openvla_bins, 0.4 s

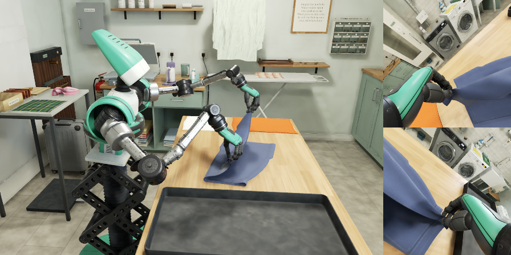R 165 121 1348, -9 92 37, 98 15 -14, 1, tips 16 41 125, 22 58 126, 5 57 125, -13 51 121, -28 53 109. L 310 -93 1674, 0 93 37, -98 -8 21, 0, tips 14 -42 125, 20 -56 127, 5 -54 126, -13 -47 121, -28 -48 109. Base. Camera 879, 0 -93 -37

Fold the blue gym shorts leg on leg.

129 145 135 128 127 130 0 128 128 128 128 128 128 128 128 128 128 128 128 128 128 128 129 146 135 128 127 129 0 128 128 128 128 128 128 128 128 128 128 128 128 128 128 128 128 128 128
